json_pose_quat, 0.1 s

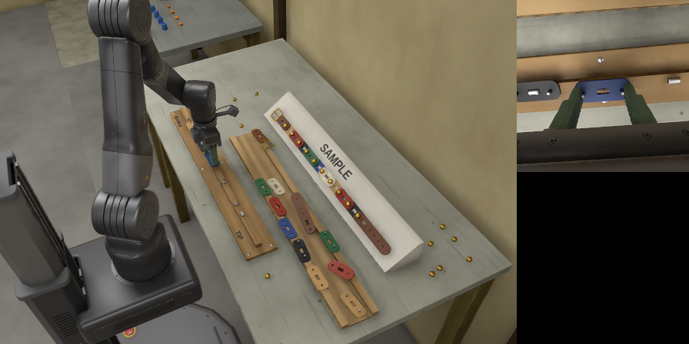R 344 260 55, 0 0 -100, 0 -100 0, 52. Base. Camera 83 -791 1020, 26 67 -70, 91 -41 -5
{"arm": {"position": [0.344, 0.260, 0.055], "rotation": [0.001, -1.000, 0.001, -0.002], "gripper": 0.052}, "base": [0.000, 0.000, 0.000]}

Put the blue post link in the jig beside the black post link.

{"arm": {"position": [0.344, 0.260, 0.047], "rotation": [0.000, -1.000, 0.001, -0.006], "gripper": 0.042}}
